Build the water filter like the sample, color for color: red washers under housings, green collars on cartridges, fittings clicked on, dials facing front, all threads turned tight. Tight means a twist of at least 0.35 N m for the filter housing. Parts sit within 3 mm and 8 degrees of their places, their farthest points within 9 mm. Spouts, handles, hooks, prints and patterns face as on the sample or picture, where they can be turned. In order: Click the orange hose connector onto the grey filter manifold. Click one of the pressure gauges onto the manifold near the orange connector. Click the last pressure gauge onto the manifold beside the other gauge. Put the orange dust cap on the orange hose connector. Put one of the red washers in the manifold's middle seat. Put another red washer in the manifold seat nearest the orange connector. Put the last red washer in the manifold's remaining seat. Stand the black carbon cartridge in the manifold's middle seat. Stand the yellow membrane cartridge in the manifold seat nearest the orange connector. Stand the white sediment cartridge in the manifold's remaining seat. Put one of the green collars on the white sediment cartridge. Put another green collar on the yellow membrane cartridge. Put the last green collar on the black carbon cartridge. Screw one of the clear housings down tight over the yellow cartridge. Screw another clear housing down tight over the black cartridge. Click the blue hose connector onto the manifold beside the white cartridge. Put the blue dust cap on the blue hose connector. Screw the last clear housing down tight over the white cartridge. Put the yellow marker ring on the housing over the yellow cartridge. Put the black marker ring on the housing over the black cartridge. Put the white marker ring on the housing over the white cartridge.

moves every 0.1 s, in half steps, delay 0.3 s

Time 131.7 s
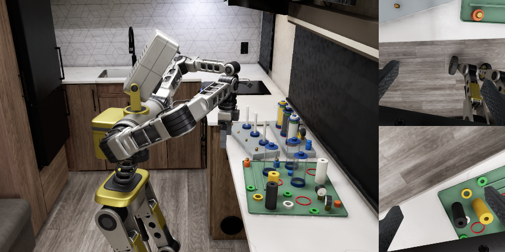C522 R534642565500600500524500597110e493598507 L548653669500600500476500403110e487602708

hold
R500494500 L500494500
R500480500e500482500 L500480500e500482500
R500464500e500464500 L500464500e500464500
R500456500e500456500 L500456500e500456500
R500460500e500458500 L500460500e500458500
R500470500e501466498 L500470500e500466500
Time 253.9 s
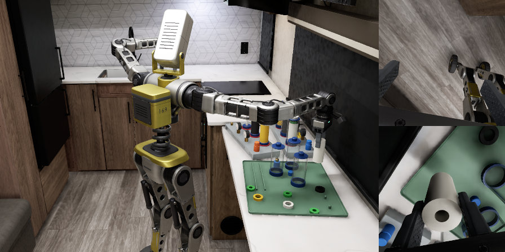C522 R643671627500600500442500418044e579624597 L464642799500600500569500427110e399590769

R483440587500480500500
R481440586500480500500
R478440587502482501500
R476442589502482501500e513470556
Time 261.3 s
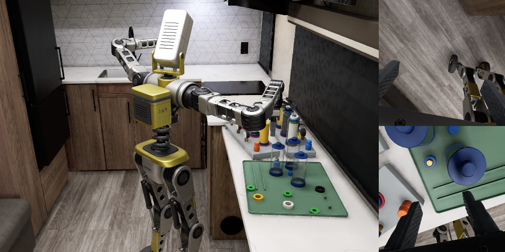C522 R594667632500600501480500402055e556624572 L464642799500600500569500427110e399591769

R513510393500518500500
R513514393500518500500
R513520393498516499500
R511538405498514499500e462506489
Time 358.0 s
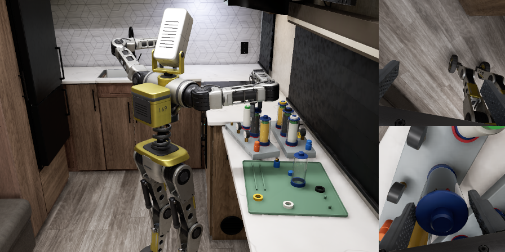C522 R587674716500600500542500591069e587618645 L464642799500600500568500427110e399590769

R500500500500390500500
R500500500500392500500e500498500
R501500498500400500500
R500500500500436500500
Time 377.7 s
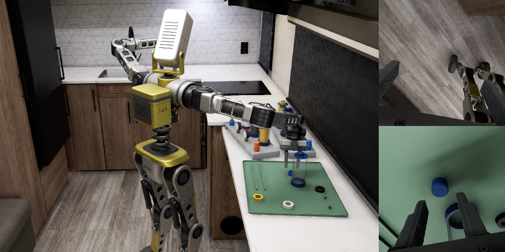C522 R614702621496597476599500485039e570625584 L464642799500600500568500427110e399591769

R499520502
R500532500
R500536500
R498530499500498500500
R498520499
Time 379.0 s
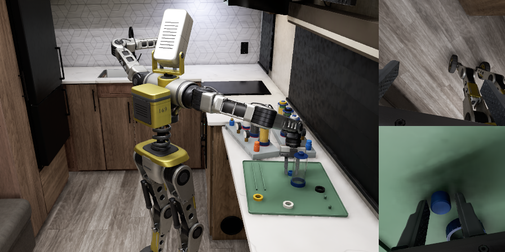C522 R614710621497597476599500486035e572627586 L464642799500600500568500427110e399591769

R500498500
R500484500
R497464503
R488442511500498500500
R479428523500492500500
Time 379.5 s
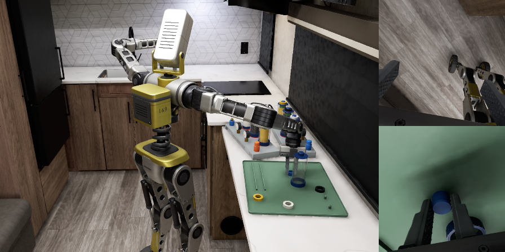C522 R614710621497597476599500486024e571626586 L464642799500600500568500427110e399591769

R459432540499486502500
R439448557499480502500
R426460566498476499500
R423464569500476500500
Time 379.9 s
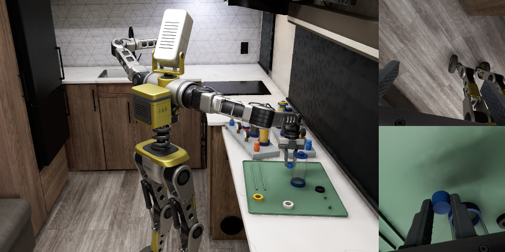C522 R611697625498597477599500490024e569625583 L464642799500600500568500427110e399591769

R421468570499476502500
R421472570499474502500e528494533 Le500500500
R421478570499474502500
R420484572502476501500
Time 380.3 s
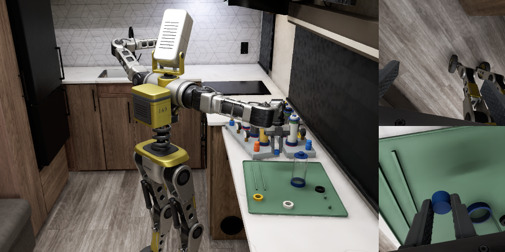C522 R595688639502597476600499507024e571625586 L464642799500600500568500427110e399591769

R421492577501474502500
R426494580499474502500
R436496587500474500500e547494610
R445496594502474501500e539492620
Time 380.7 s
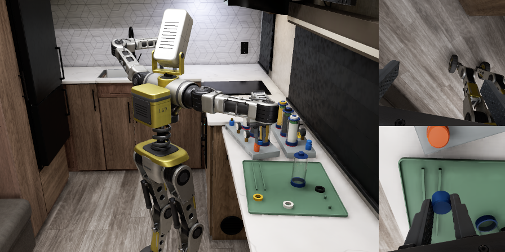C522 R578684654507597477597499526024e579623598 L464642799500600500568500427110e399591769

R460496601502474501500e526492623
R471498606499474502500
R484496610499474502500
R492494610502474501500
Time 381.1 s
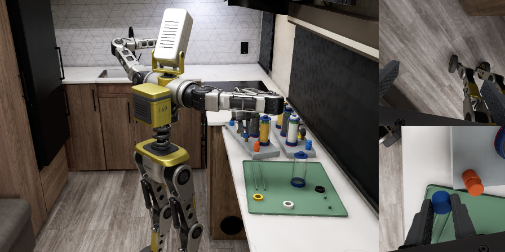C522 R564683674511597478590500545024e588622623 L464642799500600500568500427110e399590769

R497496610502474501500
R500498611502472501500
R504498612502472499500
R504500612502474499500
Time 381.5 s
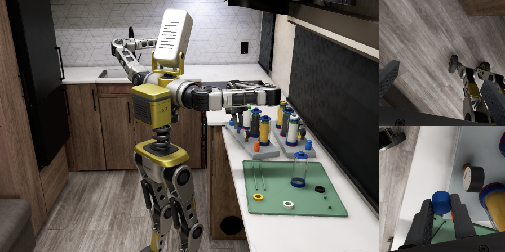C522 R561682697514597480579501561024e587622647 L464642799500600500568500427110e399591769

R502502611500474500500
R500506613500474500500
R500516611502474499500
R500524606502474499500
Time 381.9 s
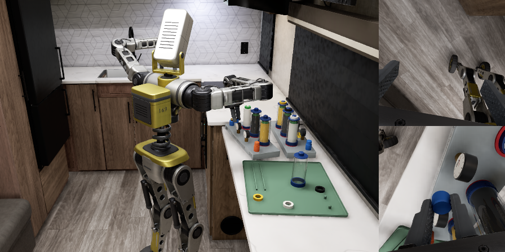C522 R561682721518597484566501575024e580622667 L464642799500600500568500427110e399591769

R499528594502476499500
R497528580502480499500
R498520556502486501500
R500512534502492501500
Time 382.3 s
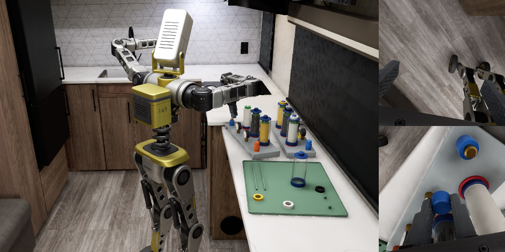C522 R560685744520597487551501586024e568625684 L464642799500600500568500427110e399591769

R504508514
hold
R502500501
hold
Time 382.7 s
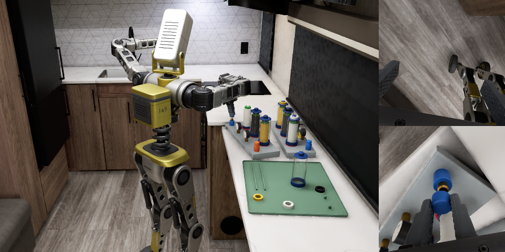C522 R560689755521597490543500590024e562627690 L464642799500600500568500427110e399591769

R500500500
R500506500
R502512501
R500516500
R500518500500498500500
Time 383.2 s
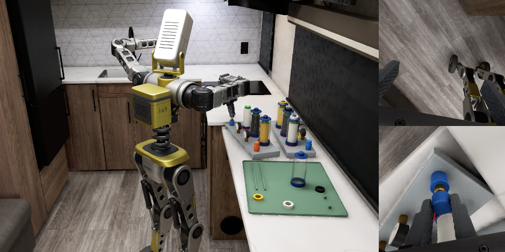C522 R560689755521597490543500590024e562627690 L464642799500600500568500427110e399591769

R500520500
R500522500
R500528500
R502518501
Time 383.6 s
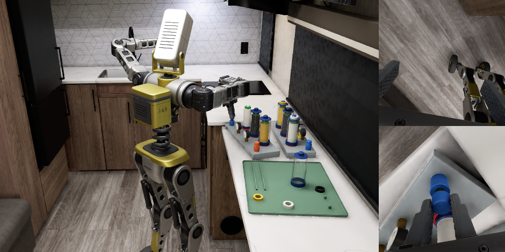C522 R560692755521597490542500591024e561628690 L464642799500600500568500427110e399591769

R502516501
hold
hold
R502508501
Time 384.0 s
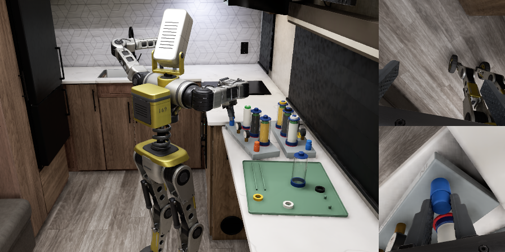C522 R560695755522597490542500591024e561630691 L464642798500600500568500427110e399591769

R502502501
R502500501
hold
hold
R502500501500500500540
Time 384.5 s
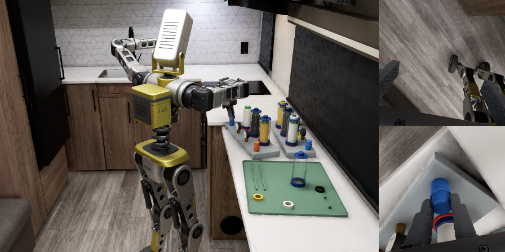C522 R560695755521597490542500591024e561630690 L464642799500600500569500427110e399591769

R502500501500500500540
R502500501500500500540
R500500500500500500512
hold
hold
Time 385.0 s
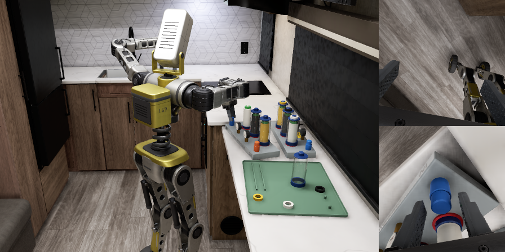C522 R560695755522597490542500591069e561630690 L464642799500600500568500427110e399591769

R500490500
R501474498
R507448492
R516422480499502502500
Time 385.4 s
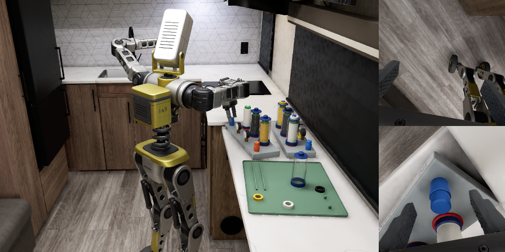C522 R560694755522597490542500591072e561629690 L464642799500600500568500427110e399591769

R526406468
R534406456501500502500
R542418444501500502500
R550434429501502504500
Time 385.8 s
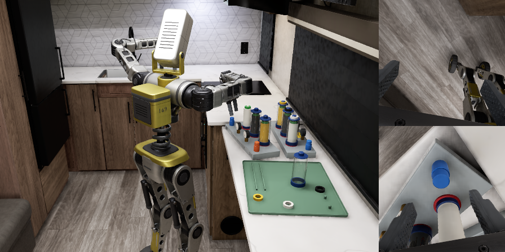C522 R563679751521597490543500590072e566621686 L464642799500600500568500427110e399591769

R556450418501502504500
R559462413501500504500
R558472411501500504500
R555478406501502504500
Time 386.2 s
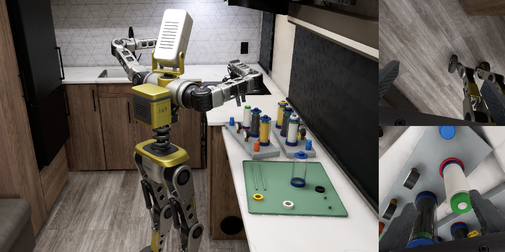C522 R573664736518598491543500590072e578614671 L464642799500600500568500427110e399591769

R554482403501502504500
R552486403501502504500
R550492402501502504500
R549498400501502504500
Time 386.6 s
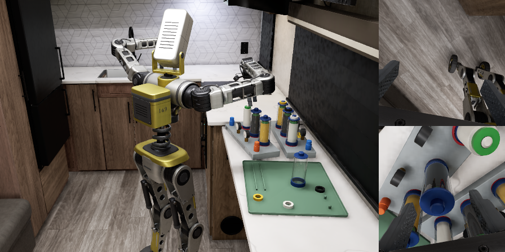C522 R586659716515599493544500590072e586613649 L464642799500600500568500427110e399591769

R547500397501500504500e498504395
R543502396501500504500
R541504397501502504500
R537508396501502504500
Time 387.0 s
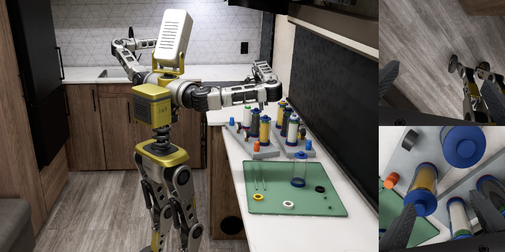C522 R596658695512599494544500590072e587614627 L464642799500600500568500427110e399591769

R535512396501502502500
R533514395501502502500
R531516395501502504500
R529516394501500504500
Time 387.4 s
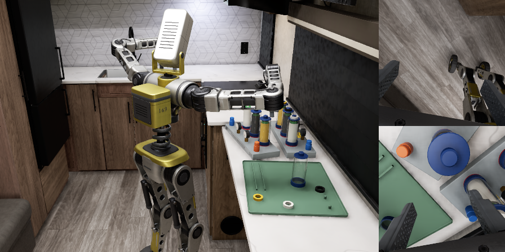C522 R604659672509599495545500589072e583617606 L464642799500600500568500427110e399591769

R528516393503500505500
R524516392
R520516391501502504500
R518516391501502504500
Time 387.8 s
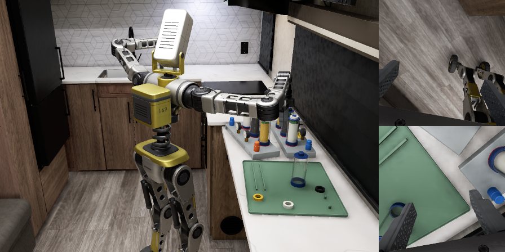C522 R611662649506600497546500589072e574621589 L464642799500600500568500427110e399591769

R518516391501502504500
R516516390501502502500e453512461
R512514397501502502500e457512468
R506514408501500502500e463512477
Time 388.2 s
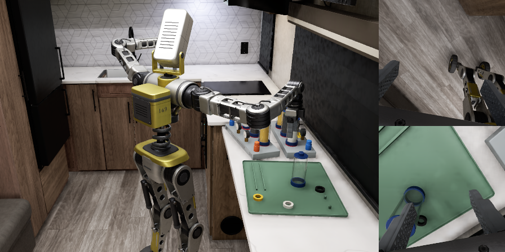C522 R615666626503600498547500588072e563623577 L464642799500600500568500427110e399591769

R505512428501500502500
R504510453
R501506475
R500500492
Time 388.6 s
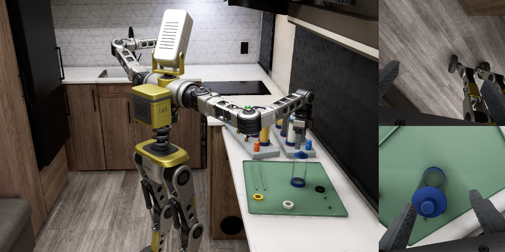C522 R617669606501600500547499588072e555626571 L464642799500600500568500427110e399591769

hold
hold
hold
R500516500
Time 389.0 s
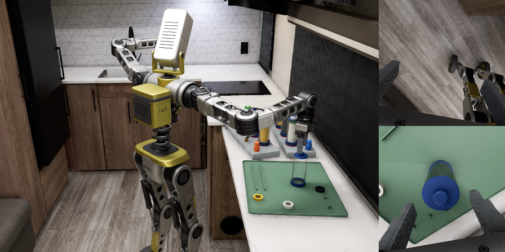C522 R617669603501600500547500588072e554626570 L464642799500600500568500427110e399591769

R500534500
R501552498
R501558498
R499548498
R498532499
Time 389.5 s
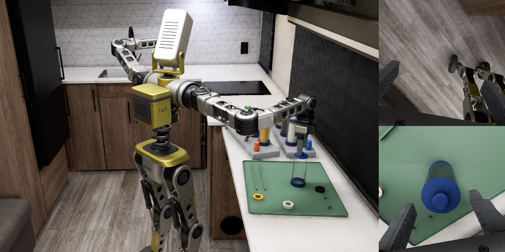C522 R617674603500600500547500588072e553626570 L464642799500600500568500427110e399591769

R500516500
hold
hold
hold
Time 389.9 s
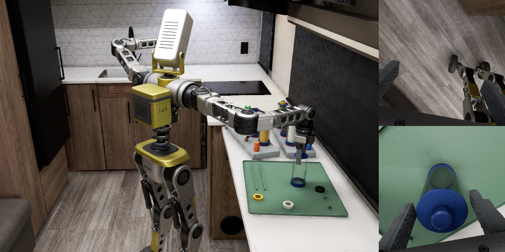C522 R617683602500600500548500588072e553625570 L464642799500600500568500427110e399591769

R500498500499500502479
hold
R500500500
hold
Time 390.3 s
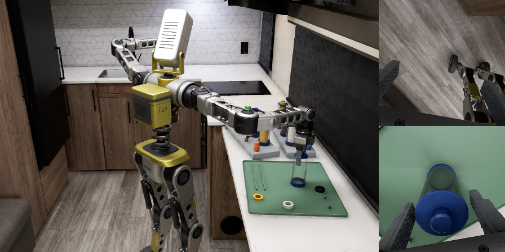C522 R617684602500600500547500588058e553625570 L464642799500600500568500427110e399591769

R499492502500498500491
R500476508
R503456526500492500500
R506440550500482500500
R506434573500474500500
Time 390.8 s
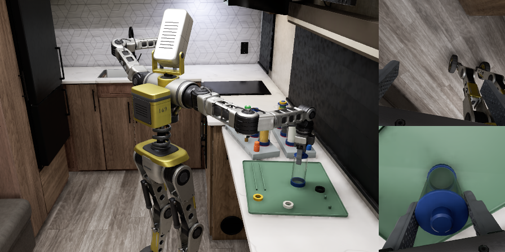C522 R617682603500600500547501588058e553625570 L464642799500600500568500427110e399591769

R505438587500470500500
R506442593500468500500
R503444597500468500500
R499446596500468500500
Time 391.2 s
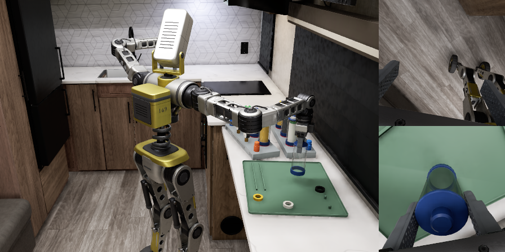C522 R618670615500600500534500594058e561624575 L464642799500600500569500427110e399591769

R497446595500468500500
R494446596502468501500
R492446596502466501500e543474565
R489446595500466500500e539470566
